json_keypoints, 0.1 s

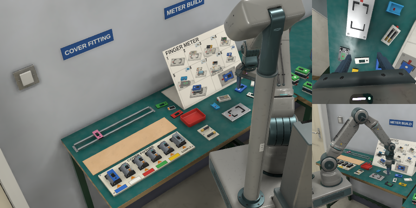R 531 -90 76, 1 0 -100, 76 65 1, 74. Base. Camera -796 545 1174, 77 -11 -63, -21 -98 -8
{"arm": {"points": [529.6, -89.9, 195.8, 494.8, -120.2, 75.5, 566.2, -59.3, 76.1]}, "base": [0.0, 0.0, 0.000]}

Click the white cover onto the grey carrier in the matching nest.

{"arm": {"points": [548.1, -129.8, 178.1, 513.2, -161.0, 58.1, 584.4, -99.9, 58.2]}, "base": [-0.2, 0.0, 0.000]}
